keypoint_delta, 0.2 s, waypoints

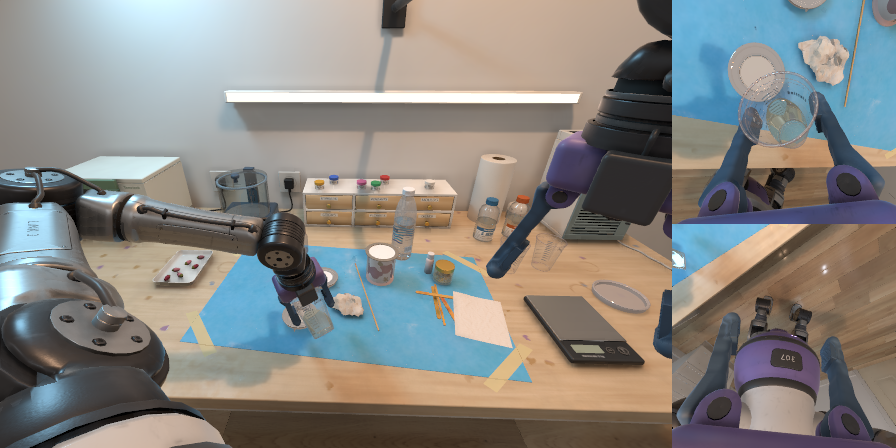R 195 167 184, 0 100 0, 69 0 -73, 100. L -50 444 449, 16 95 28, 88 -27 39, 61. Camera 520, 0 48 88, 100 0 0

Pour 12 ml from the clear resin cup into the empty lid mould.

R500500500 L491503511509502480520502480
